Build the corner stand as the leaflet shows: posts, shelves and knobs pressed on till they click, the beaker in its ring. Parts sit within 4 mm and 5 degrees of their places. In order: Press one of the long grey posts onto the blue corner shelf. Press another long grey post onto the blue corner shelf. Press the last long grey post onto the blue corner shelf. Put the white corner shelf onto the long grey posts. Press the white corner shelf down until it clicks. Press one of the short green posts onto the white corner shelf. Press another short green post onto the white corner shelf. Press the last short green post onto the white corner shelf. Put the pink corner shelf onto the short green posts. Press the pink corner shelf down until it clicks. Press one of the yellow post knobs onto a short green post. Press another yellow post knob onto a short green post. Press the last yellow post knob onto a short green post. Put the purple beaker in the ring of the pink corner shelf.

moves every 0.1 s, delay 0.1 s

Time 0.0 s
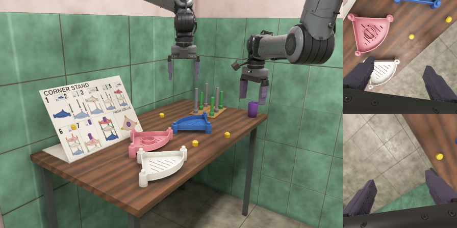C518 R582576526499600500451500587094e589514436 L514557535501600501600499496094e445463548

hold
B500500502
B501499507
B502498514
B502498521
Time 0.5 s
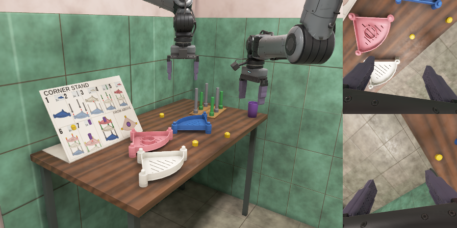C518 R581576527499600500450500586094e590514437 L513557535501600501600499498094e444463547

B502497528
B503496535
B505495541
B505494547
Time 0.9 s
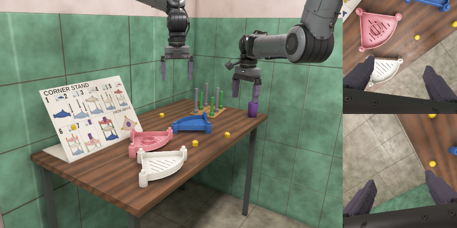C518 R575576531500600500442500581094e591514441 L506557532501600501600499507094e437463539

B506494552
B506494557
B507493562
B507492567
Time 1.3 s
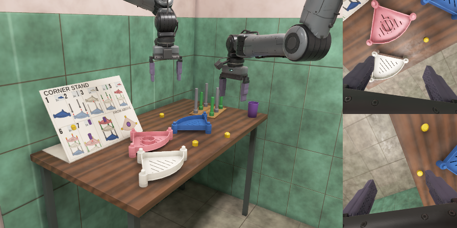C518 R563576537500600500429500570094e594514451 L495557527501600501597499524094e426463523

B507492571
B508492574
B509492577
B509491579
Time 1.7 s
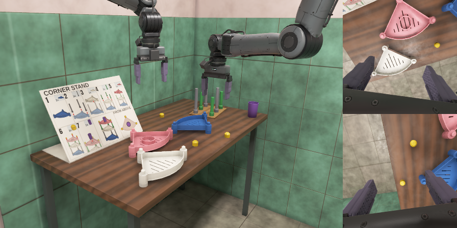C518 R546576542500600500415500553094e595514464 L481557517500600501590499544094e416463498

B509491581
B509491582
B509491582
B508491582
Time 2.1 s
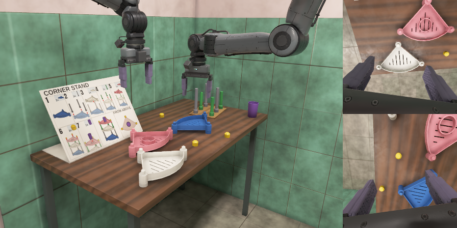C518 R525576542500600500405500530094e593514479 L469557502500600501576499565094e410463468

B508491581
B509491580
B509492578
B508492576
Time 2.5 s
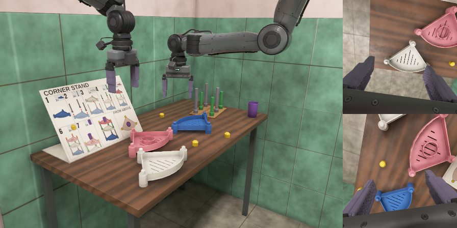C518 R506576537500600500400500505094e587514493 L461557484500600501557499582094e413463437

B508492573
B508492569
B507493565
B506493560
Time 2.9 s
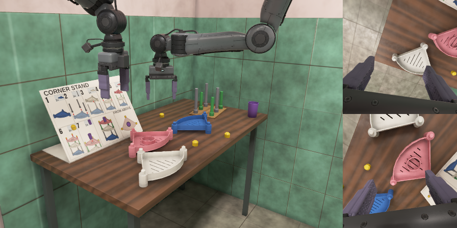C518 R490576530500600500401500483094e578514505 L458557468500600501537499593094e421463410

B506494555
B505494550
B504495544
B504496538
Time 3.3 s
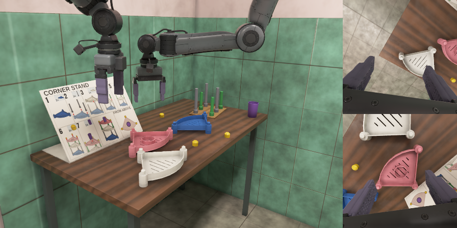C518 R479576521500600500406500467094e570514512 L458557455499600501522499598094e432463392

B504496532
B503497525
B502498518
B501499511
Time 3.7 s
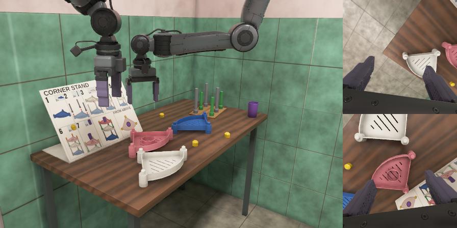C518 R474576516500600500409500459094e565514515 L459557449499600501513499599094e440463382

hold
hold
hold
hold
R500502500 L500502500
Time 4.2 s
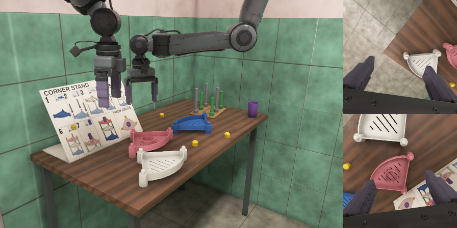C518 R473576515500600499409500458094e564514515 L459557448499600501511499599094e441463380

R500506500e500506500 L500506500e500506500
R500513500e500514500 L500513500e500514500
R500519500e500520500 L500519500e500519500
R500524500e500521500 L500524500e500522500
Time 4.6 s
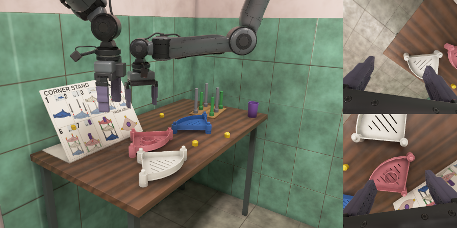C518 R473581515500600499409500458094e564517515 L459561448499600501511499599094e441466380

R500525500e500521500 L500525500e501523500
R500523500e500520500 L501524500e501522500
R500521500e500520500 L500521500e500520500
R500520500e500520500 L500520500e500520500
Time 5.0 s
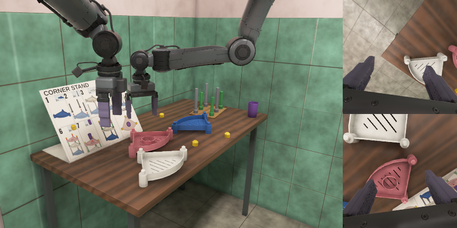C518 R473591515500600499409500458094e564526515 L459572448499600501511499599094e442476380

R500519500e500520500 L500519500e500519500
R500519500e500520500 L500519500e500519500
R500520500e500520500 L500519500e500520500
R500520500e500520500 L500519500e500520500
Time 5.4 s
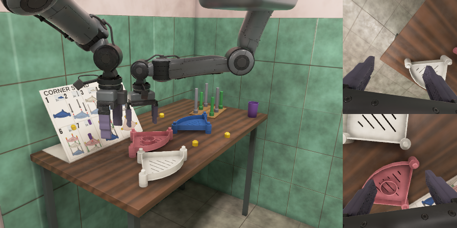C518 R473600515500600499409500458094e564535515 L459581448499600501511499599094e442484380

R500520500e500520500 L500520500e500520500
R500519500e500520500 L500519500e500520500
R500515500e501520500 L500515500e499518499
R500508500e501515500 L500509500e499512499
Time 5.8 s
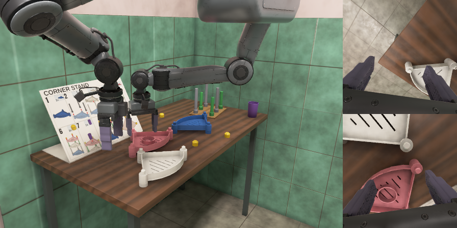C518 R473609515500600499409500458094e564544515 L459589448499600501511499599094e442493380

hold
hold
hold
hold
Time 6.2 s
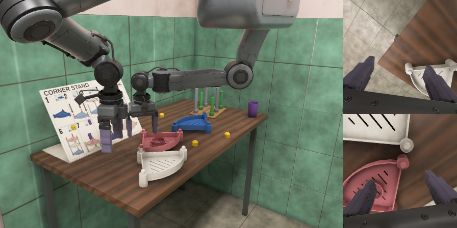C518 R473610515500600499409500458094e564548516 L459591448499600501511499599094e441496380

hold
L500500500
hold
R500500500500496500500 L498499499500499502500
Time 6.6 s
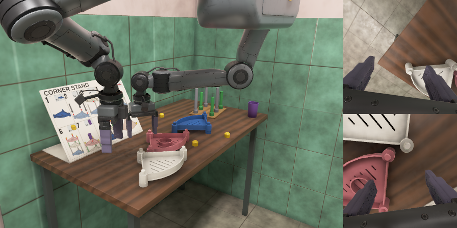C518 R473610515500600499409500458094e564548515 L459591448499600501511499599094e441496380

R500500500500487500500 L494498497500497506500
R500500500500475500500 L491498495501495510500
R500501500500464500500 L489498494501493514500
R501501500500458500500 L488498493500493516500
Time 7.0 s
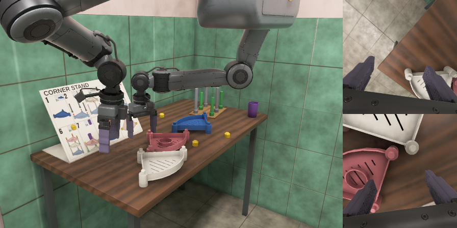C518 R473610515500600500425500434094e564548516 L456590446488599501506500600094e442496379

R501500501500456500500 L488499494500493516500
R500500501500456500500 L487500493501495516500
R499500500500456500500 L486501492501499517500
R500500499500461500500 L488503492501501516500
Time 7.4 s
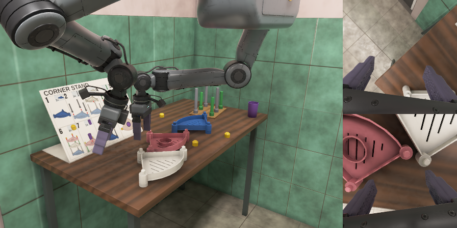C518 R473610515500600500483500401094e563547517 L451589443464593500497499600094e443499380

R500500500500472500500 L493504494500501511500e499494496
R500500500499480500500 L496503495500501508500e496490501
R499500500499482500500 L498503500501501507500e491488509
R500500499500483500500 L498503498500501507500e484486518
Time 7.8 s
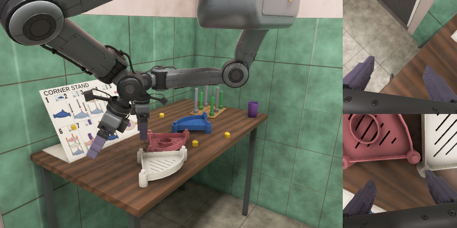C518 R473610515500600499525499403094e561547518 L448591440449586500499499600094e443497378

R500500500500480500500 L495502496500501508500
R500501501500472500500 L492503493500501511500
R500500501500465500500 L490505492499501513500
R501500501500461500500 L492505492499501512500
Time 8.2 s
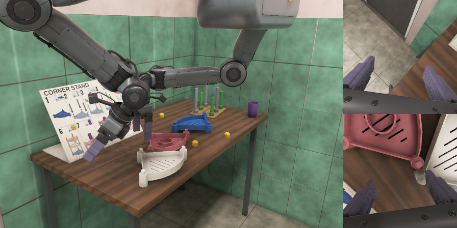C518 R473610515500600500559500420094e560546519 L445592438436577501501499600094e434492391

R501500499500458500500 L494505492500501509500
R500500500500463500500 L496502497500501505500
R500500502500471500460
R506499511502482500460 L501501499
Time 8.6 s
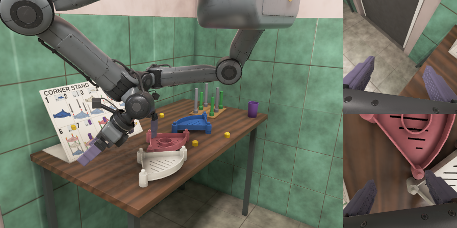C518 R473610515500600500594500466094e556545522 L443593436428570502502500600094e432494400

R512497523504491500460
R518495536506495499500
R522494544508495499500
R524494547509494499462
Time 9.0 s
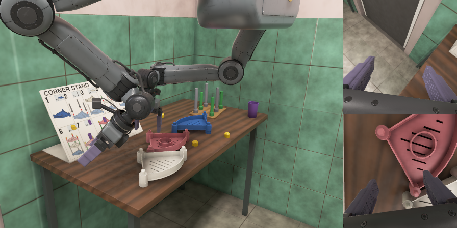C518 R479608527500600507598502481079e559546526 L443594436428570501502500600094e432494400

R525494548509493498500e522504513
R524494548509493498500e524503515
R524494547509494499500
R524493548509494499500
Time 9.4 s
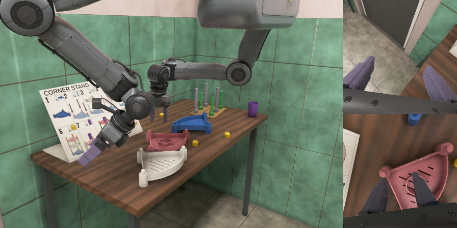C518 R490606549500598520600502491048e569548532 L443594436428570501502500600094e432494400

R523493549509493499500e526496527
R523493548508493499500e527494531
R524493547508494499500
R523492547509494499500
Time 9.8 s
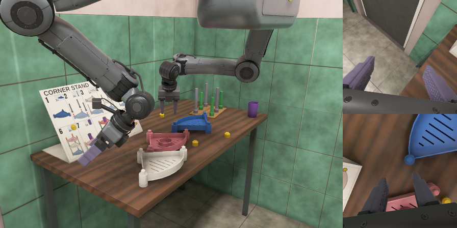C518 R500602570498594533600501502048e579546544 L443594436428570501502500600094e432494400

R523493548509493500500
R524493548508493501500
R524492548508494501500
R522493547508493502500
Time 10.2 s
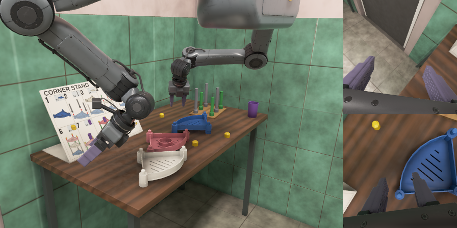C518 R510599592494589545599501512048e592536565 L443594436428570502502500600094e432494400

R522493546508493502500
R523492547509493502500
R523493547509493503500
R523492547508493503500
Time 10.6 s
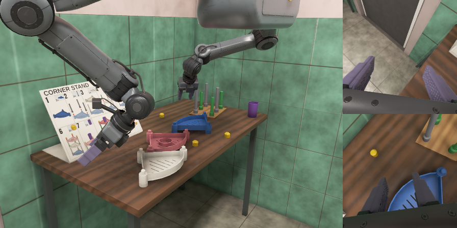C518 R519596613486582555597501523048e605517582 L443594436428570501502500600094e432494400

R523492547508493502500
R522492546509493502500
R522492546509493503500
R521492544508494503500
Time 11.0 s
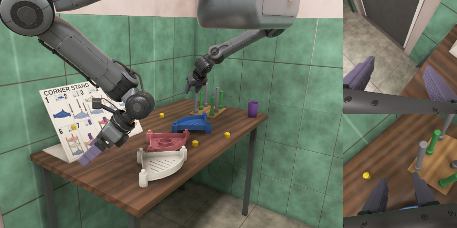C518 R529592634477574563594501533048e615503588 L443594436428570501502500600094e432494400

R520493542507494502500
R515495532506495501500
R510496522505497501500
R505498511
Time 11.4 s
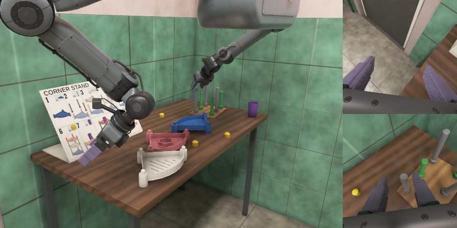C518 R536589650470567568591500541048e620497589 L443594436428570501502500600094e432494400

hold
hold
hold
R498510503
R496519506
